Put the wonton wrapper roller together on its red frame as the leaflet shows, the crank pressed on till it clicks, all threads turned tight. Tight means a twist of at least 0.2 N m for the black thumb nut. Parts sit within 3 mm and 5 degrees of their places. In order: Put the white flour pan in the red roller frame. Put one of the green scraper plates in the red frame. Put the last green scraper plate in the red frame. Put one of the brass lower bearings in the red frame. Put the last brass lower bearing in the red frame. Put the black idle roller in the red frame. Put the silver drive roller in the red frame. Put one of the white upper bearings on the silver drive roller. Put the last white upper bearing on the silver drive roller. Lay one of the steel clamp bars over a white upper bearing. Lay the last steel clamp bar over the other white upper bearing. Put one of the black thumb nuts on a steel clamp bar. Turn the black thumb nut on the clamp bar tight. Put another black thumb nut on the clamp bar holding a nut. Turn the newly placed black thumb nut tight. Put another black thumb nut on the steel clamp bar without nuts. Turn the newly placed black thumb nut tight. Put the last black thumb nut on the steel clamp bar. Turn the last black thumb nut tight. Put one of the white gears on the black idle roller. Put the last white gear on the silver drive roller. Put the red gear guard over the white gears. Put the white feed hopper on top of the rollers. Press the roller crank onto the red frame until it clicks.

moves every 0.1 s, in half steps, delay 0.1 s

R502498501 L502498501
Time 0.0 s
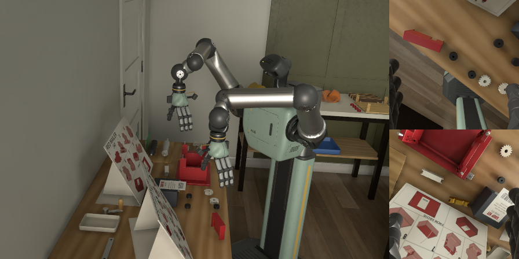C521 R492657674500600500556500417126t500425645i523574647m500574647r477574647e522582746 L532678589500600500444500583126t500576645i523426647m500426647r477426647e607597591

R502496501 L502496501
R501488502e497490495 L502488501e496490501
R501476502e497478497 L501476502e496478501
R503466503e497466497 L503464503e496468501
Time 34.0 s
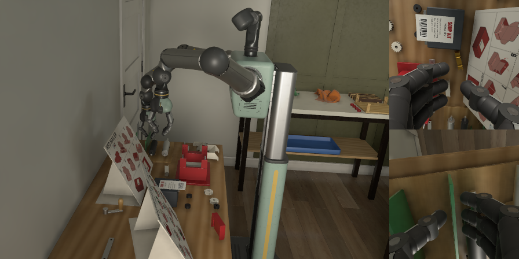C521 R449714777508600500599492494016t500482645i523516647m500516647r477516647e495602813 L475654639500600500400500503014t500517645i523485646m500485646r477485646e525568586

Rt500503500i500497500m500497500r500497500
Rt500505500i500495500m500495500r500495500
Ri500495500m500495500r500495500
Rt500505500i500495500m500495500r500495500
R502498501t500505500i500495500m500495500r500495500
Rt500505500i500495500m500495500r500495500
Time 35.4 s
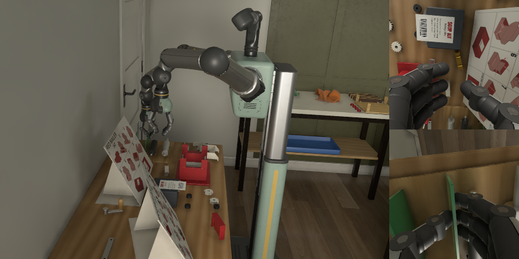C521 R449714777508600500599492494000t500492644i523507646m500507646r477507646e495602813 L475654639500600500400500503014t500517645i523485646m500485646r477485646e524568586

Rr500480489
R502484499
R506454493
R517432480500498500500
R534430456
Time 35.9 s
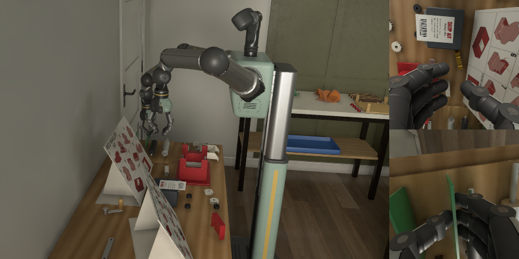C521 R449708776508600500599492494000t500492644i523507646m500507646r477507646e496597815 L475654639500600500400500503014t500517645i523485646m500485646r477485646e525568586

R547438435
R555452423e494474484
R558462417e489478474
R561466414e486482469
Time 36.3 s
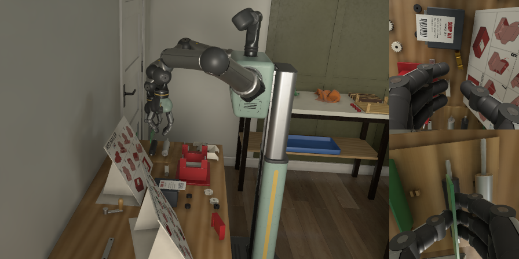C521 R460696761508600500600492495000t500492644i523507646m500507646r477507646e495591812 L475654639500600500400500503014t500517645i523485646m500485646r477485646e524568586

R561466416e484484462
R558466417499498498500
R558466417
R560466418
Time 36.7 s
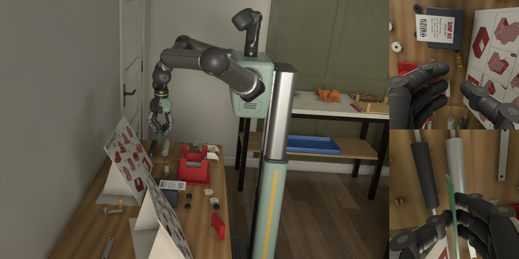C521 R472689742509600500600491495000t500492644i523507646m500507646r477507646e492587803 L475654639500600500400500503014t500517645i523485646m500485646r477485646e524568586

R560466418e485472439
R558466417e489458432
R559464415500498500500e490464428
R560466420e492480431
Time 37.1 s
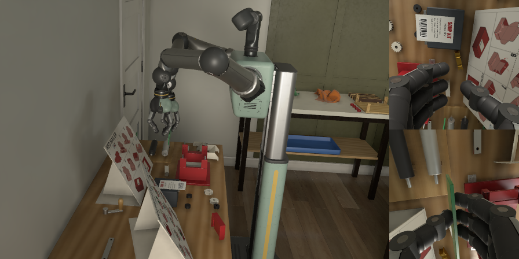C521 R485682723509600500600491496000t500492644i523507646m500507646r477507646e489580789 L475654639500600500400500503014t500517645i523485646m500485646r477485646e524568586

R560468420e492486429
R557472421
R547490435
R531518461
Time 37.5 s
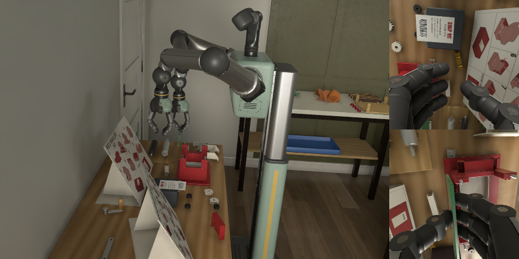C521 R498675705509600500600491496000t500492644i523507646m500507646r477507646e488578773 L475654639500600500400500503014t500517645i523485646m500485646r477485646e524568587

R513530483
R505518497
hold
hold
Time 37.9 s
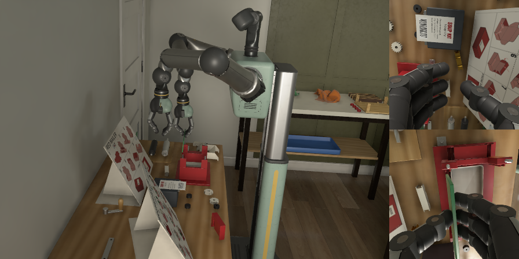C521 R500680701509600500600491496000t500492644i523507646m500507646r477507646e487581770 L475654639500600500400500503014t500517645i523485646m500485646r477485646e524568587

hold
R501506502497500495500
R501514504497500489500
R500528506497500491500
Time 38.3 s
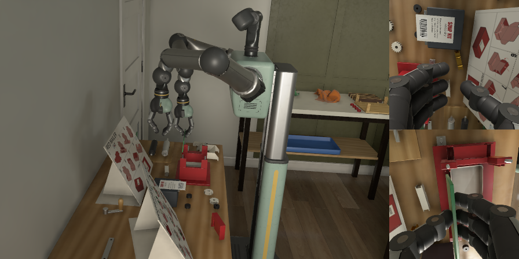C521 R500681701512599499599488496000t500492644i523507646m500507646r477507646e486583771 L475654639500600501400500503014t500517645i523485646m500485646r477485646e524568587

R501538504t500532478i500480490m500480489
R503536503
R504526501500500500500
R504516501
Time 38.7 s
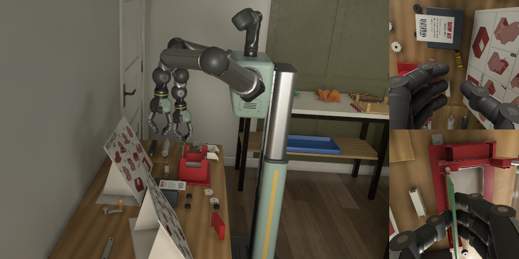C521 R500688702515599498599485497000t500492644i523507646m500507646r477507646e485589771 L475654639500600500400500503014t500517645i523485646m500485646r477485646e524568587

R502510501
R501506502
hold
hold
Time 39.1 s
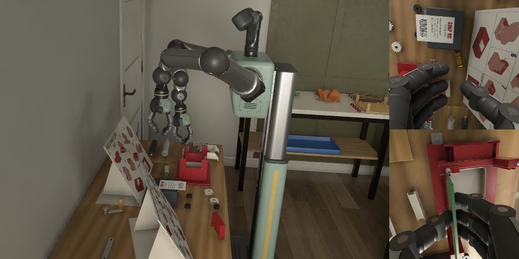C521 R500691702515599498599485497000t500492644i523507646m500507646r477507646e485590771 L475654639500600500400500503014t500517645i523485646m500485646r477485646e524568587

hold
R503514503
R503532503
R501540502
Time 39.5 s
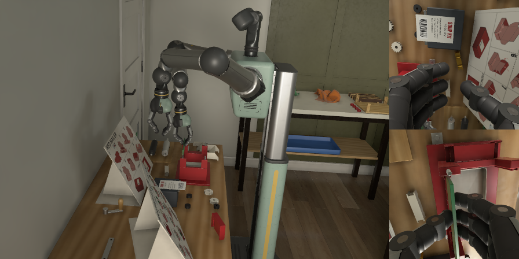C521 R500696702515599498599485497000t500492644i523507646m500507646r477507646e485592770 L475654639500600500400500503014t500517645i523485646m500485646r477485646e524568587

R502540501e497520489
R502532501
R501522502
R503510503
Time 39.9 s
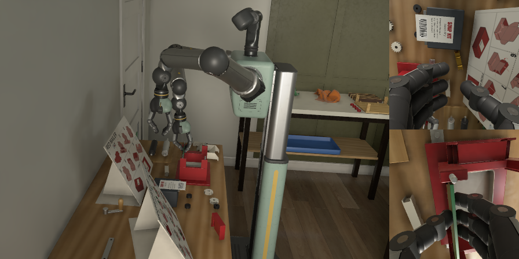C521 R500702702515599498599485497000t500492644i523507646m500507646r477507646e484596769 L475654639500600500400500503014t500517645i523485646m500485646r477485646e524568587

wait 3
R502502501
R502506501
R501498502
hold
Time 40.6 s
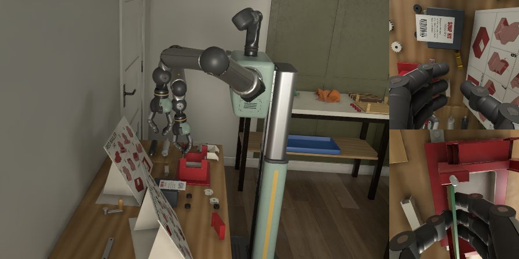C521 R500702702515599498599485497000t500492644i523507646m500507646r477507646e484596769 L475654639500600500400500503014t500517645i523485646m500485646r477485646e524568587

hold
hold
hold
hold
Rt500527484i500484492m500483492r500483492
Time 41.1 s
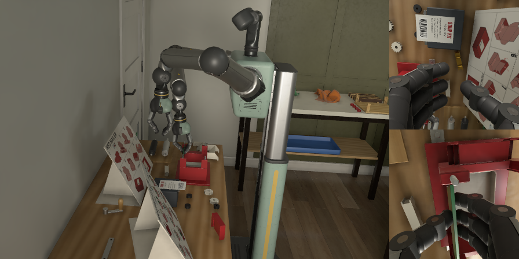C521 R500702702515599498599485497000t500491644i523507646m500507646r477507646e484596769 L475654639500600500400500503014t500517645i523485646m500485646r477485646e524568587

Rt500511495i500494497m500493497r500493497
Rt500499500i500501500m500501500r500501500
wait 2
Rt500500499i500501500m500500499r500500499
Rt500498500i500502500m500502500r500502500
Rt500494500i500507500m500507500r500507500
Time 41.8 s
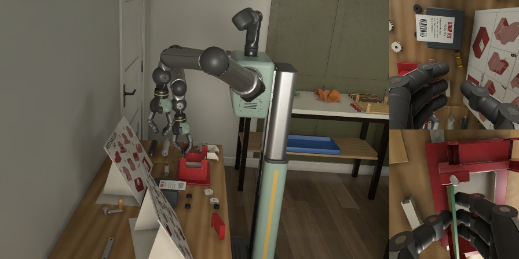C521 R500702702515599498599485497003t500489644i523509647m500509646r477509646e484596769 L475654639500600500400500503014t500517645i523485646m500485646r477485646e524568587

Rt500493500i500506500m500507500
Rt500495500i500504500m500504500r500504500
Rt500498501
R502486501
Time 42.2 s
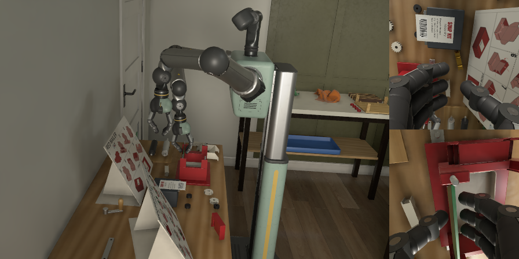C521 R500702702515599498599485497014t500483644i523515647m500515646r477515647e484597769 L475654639500600500400500503014t500517645i523485646m500485646r477485646e524568587

R502474501
R503466503
R503464503
R501476502
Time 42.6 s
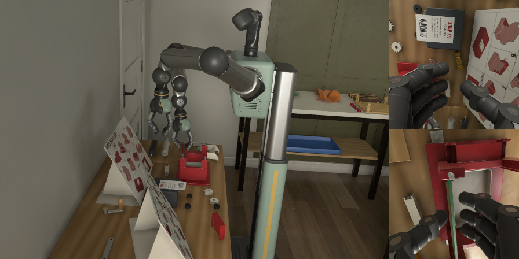C521 R500695702515599498599485497014t500483645i523515647m500515646r477515647e484593770 L475654639500600500400500503014t500517645i523485646m500485646r477485646e524568587

hold
hold
hold
hold
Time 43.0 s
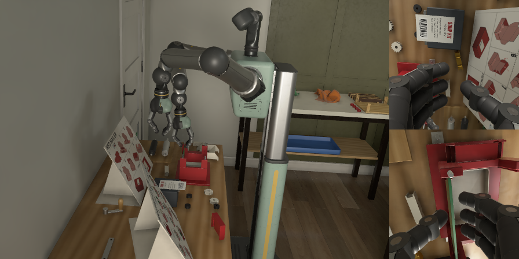C521 R500695702515599498599485497014t500483645i523515647m500515646r477515647e485592770 L475654639500600500400500503014t500517645i523485646m500485646r477485646e524568587

hold
R503498503
hold
hold
R501496504
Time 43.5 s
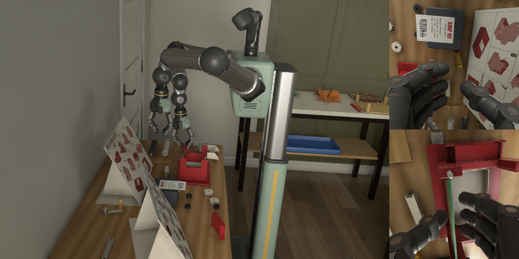C521 R500695702515599498599485497014t500483645i523515647m500515646r477515647e485592770 L475654639500600500400500503014t500517645i523485646m500485646r477485646e524568587

R493476515t500499500i500502500m500502500r500502500
R483460530
R465470554501500502500
R448488576501498502500
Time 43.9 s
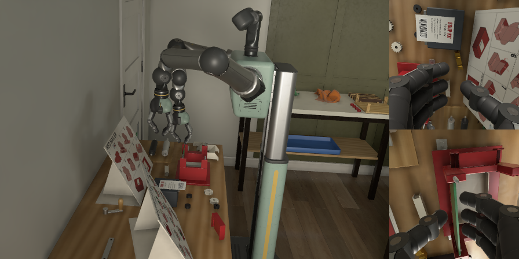C521 R495689708514599499599486496016t500482645i523516647m500516646r477516647e486587777 L475654639500600501400500503014t500517645i523485646m500485646r477485646e524568587

R441498585
R439498584499500502500e515486567
R441498585e517486562
R443498585501498502500
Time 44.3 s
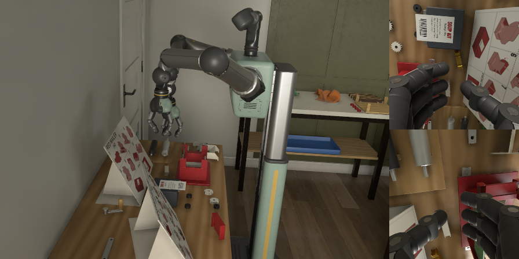C521 R480689729513599499599487497017t500482645i523517647m500517646r477517647e489585793 L475654639500600500400500503014t500517645i523485646m500485646r477485646e524568586

R441500585
R439500586
R442498583499500502500
R442498583501500504500
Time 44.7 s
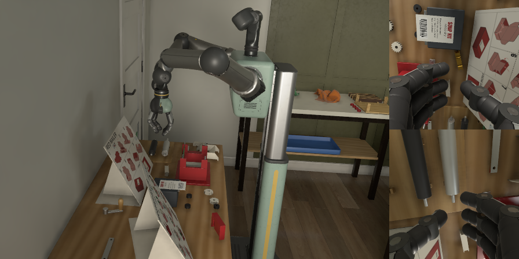C521 R468689745513599499599487498017t500482645i523517647m500517646r477517647e493584804 L475654639500600501400500503014t500517645i523485646m500485646r477485646e524568586

R441500585e513494525
R442500583
R438500581501498502500
R435504576
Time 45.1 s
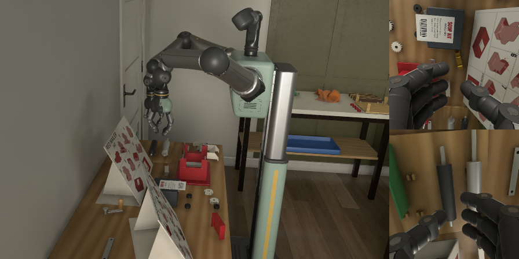C521 R454689763511599499599489498017t500482645i523517647m500517646r477517647e496583810 L475654639500600500400500503014t500517645i523485646m500485646r477485646e524568586

R425516563
R416532542501500502500e473544465
R419548519501498504500
R431556506
